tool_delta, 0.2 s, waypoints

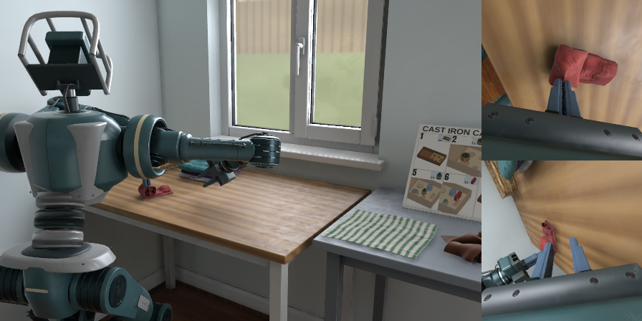R -139 455 1539, -68 58 46, 48 82 -32, 28. L -357 469 1558, 5 100 2, 82 -5 57, 3. Base. Camera 1291, 0 24 97, 100 1 0

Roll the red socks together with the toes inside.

R501500500 L500506500503500499503 B500500500
